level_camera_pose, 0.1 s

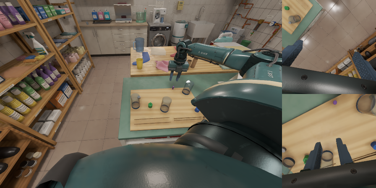R 224 395 527, -1 100 -1, 99 1 -12, 32. L -242 -5 222, 0 100 0, -82 0 -57, 110. Base. Head -34 46. Camera 564, 0 72 70, 100 0 0
R556599382499600499599501488032 L439499305500600500418500443110 B500500500 E500500

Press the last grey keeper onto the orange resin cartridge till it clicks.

R552600382498600499599502487032 E501499
